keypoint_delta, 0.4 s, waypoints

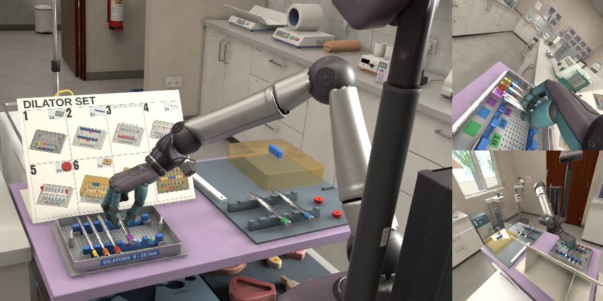R -184 621 1110, -18 98 -9, -87 -20 -44, 8, tips 15 35 125, 24 58 126, 6 58 125, -10 42 56, -22 42 51. Base. Camera 679, 3 36 93, 100 -8 0

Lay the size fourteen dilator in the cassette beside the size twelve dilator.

R500505500492499497507503505t504521492i498489496m500491496r500499500l501499501 B500500500
